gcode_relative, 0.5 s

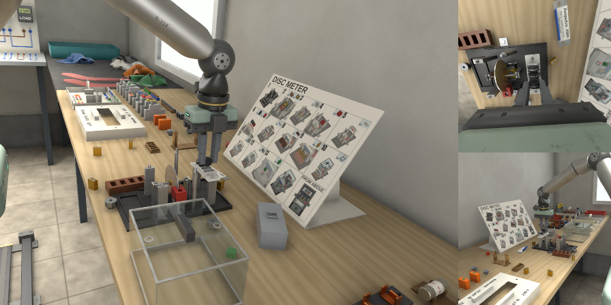R 555 -217 110, 0 1 -100, 100 0 0, 20. Base. Camera 229 -834 414, 49 79 -38, 87 -49 10

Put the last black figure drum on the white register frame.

G91 G1 X-0.2 Y0.0 Z-11.2 A0.0 B0.0 C0.0 S11.3
